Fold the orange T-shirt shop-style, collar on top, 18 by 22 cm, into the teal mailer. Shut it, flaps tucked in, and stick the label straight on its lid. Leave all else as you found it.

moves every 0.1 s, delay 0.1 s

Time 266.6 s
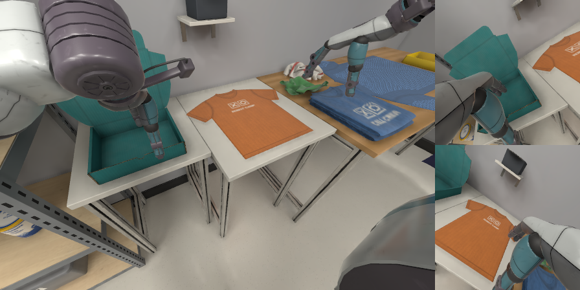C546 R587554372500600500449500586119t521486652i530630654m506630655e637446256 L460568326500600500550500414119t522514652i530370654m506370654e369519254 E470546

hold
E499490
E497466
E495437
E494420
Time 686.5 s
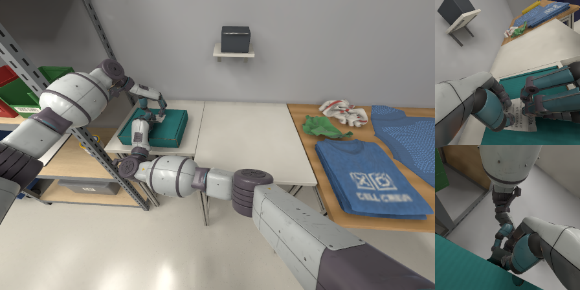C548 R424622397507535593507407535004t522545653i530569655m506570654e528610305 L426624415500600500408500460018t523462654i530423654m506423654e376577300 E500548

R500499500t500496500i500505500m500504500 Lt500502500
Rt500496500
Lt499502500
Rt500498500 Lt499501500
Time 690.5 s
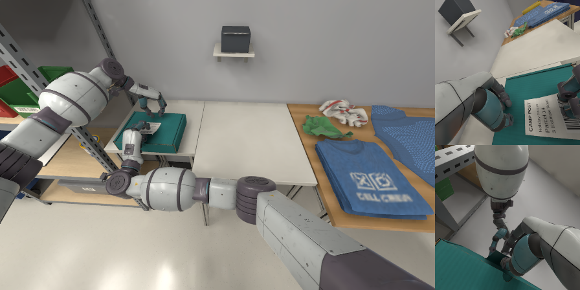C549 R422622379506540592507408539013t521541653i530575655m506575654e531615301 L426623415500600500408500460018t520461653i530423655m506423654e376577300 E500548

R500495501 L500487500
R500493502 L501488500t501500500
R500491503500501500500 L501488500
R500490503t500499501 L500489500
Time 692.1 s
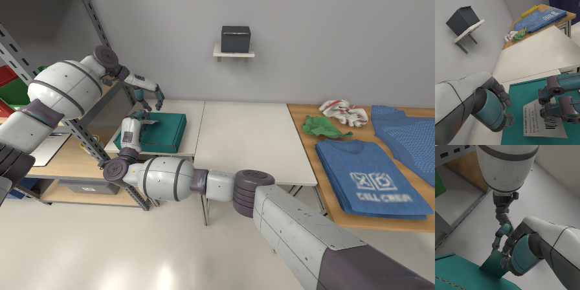C548 R422614387509540591508408539012t522542653i530575655m506575654e529611304 L426612414500600500408500462018t521461653i530423655m506423654e374573300 E500548

R500500505t500499500 L500499497
R500501504 L500499497500501500500
Rt499499500 L500501497
R500503500 L499501497500501500500
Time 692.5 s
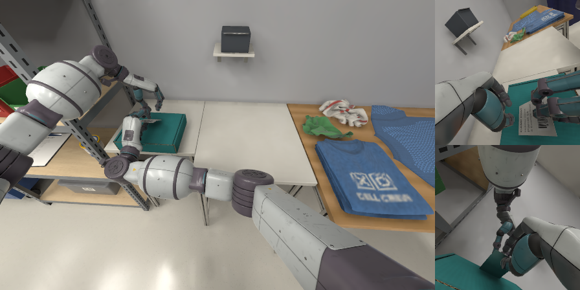C548 R422614389510540591509408539013t522541653i530575655m506575654e528611305 L426612412500600500407500463018t521461653i530423655m506423654e373573300 E500548

R500505498 L499502497500502500500
R500507497t500500501 L500503496
R500507497500501500500 L501505496
R499507497 L500506496499501500500
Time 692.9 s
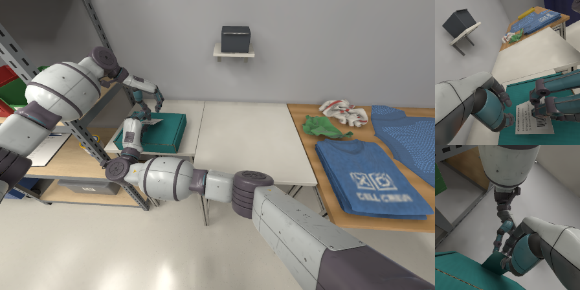C548 R422616388510540591509408539014t521540653i530575655m506575654e528611304 L426613411500600500406500465018t521461653i530423655m506423654e373574299 E500548

R499507498e499500500 L499506496500502500500
R500507499t500501500e500499500 L499506496500502500500e497500498
R501506499 L500506497
R500505498 L500506497500501500500
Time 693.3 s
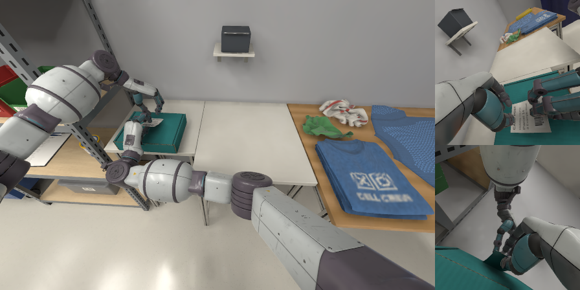C549 R422619388510540591509408539013t521541654i530575655m506575654e527612303 L426615409500600500406500467018t521461653i530423655m506423654e372575297 E500548

R500505498t500500499 L500507496
R499504499 L499505497500501500500
R499504499 L500504498
R500503499 L500504498
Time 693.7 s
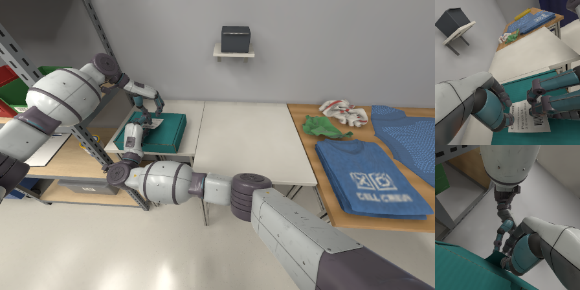C548 R422621387510540591509408539013t521541653i530575655m506575654e527613302 L426618408500600500405500468018t521461653i530423655m506423654e371576297 E500548

hold
R500501500
hold
hold
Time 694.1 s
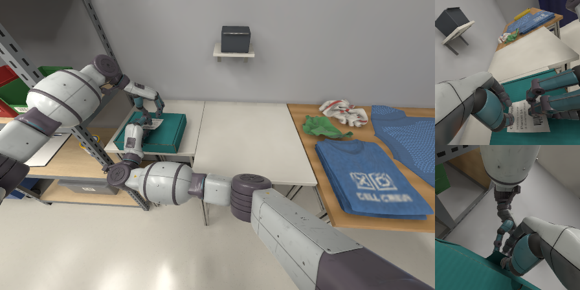C548 R422622387510540591509408539013t521541653i530575655m506575654e527613302 L426618408500600500405500468018t521461653i530423655m506423654e371576296 E500548

hold
L500501500
Rt500499501 L500502499
L500504498
L500506497
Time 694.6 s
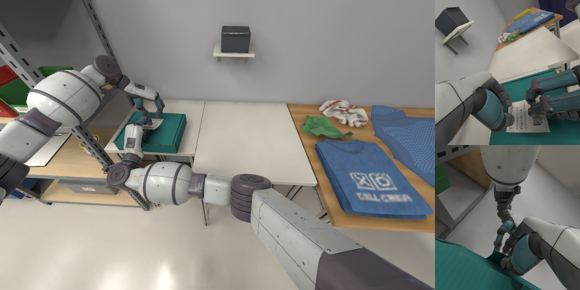C548 R422622387510540591509408539013t521541653i530575655m506575654e527613302 L426619407500600500405500468018t521461653i530423655m506423654e371576296 E500548

L500507497
Rt500501500 L499507497
L499507498
L500507499
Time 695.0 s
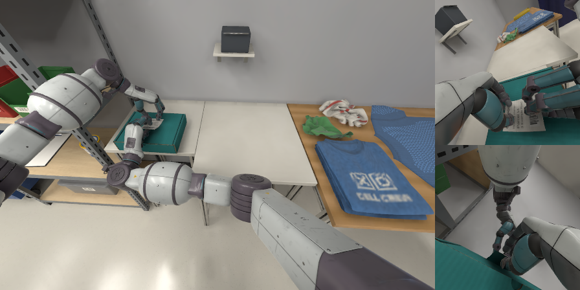C548 R422622387510540591509408539013t521541654i530575655m506575654e527613302 L425622406500600500405500468018t521461653i530423655m506423654e370578295 E500548

L500506499
Rt500500499 L500505500
L500505500
L501506500
